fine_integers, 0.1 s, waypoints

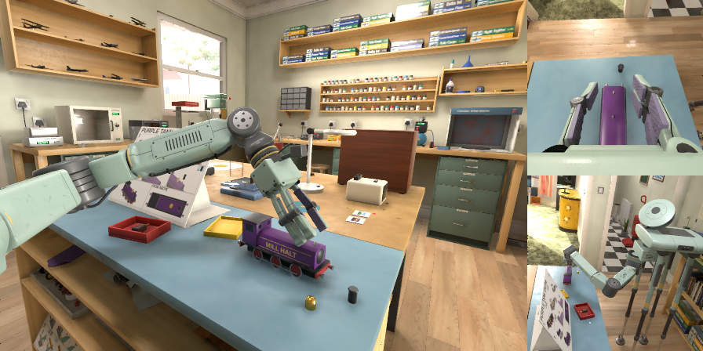R 690 -126 103, -4 -69 -72, -100 6 1, 56. Base. Camera 258 -315 294, 80 56 -20, 57 -82 2
69049,-12645,10277,17167,-18113,6820,5562,0,0,0

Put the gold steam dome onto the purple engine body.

67853,-13290,11077,18461,-18132,5646,2650,-11,-33,-3
